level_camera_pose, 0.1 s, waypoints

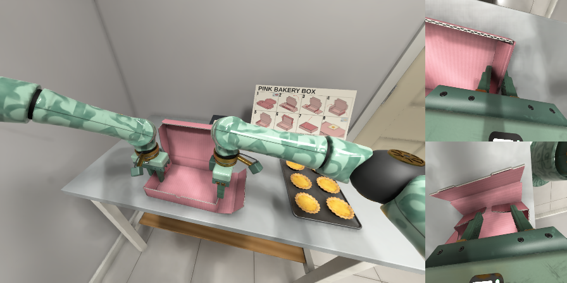R 35 400 285, -2 100 -1, -28 -1 -96, 60. L -207 434 344, 0 100 1, -97 0 24, 20. Base. Head 12 37. Camera 458, 0 61 80, 100 0 0
R509600321498600499472499404060 L448609336500600501403500524020 B500500500 E500500

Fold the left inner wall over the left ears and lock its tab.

R509603321499600499473499404062 L448609336501600500403501525008 E503500
